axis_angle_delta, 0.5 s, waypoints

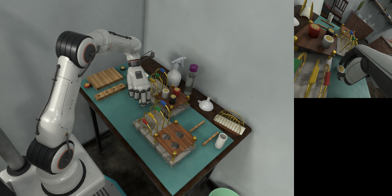R 566 111 54, -1 -2 -100, -38 -92 2, 28, tips 21 41 176, 34 91 179, 9 89 177, -15 61 79, -31 59 72. Base. Camera 44 -465 808, 51 52 -69, 75 -66 5

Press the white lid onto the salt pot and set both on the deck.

position: 1.9 -3.4 8.4; rotation: 0.02 -0.01 1.00 6.6; gripper: 1.4; thumb: 0.2 1.8 -0.5; index: -0.2 -1.1 -0.3; middle: 0.0 -0.7 -0.3; ring: 0.0 0.1 0.0; little: 0.1 -0.1 0.1
base: 0.0 0.0 0.0
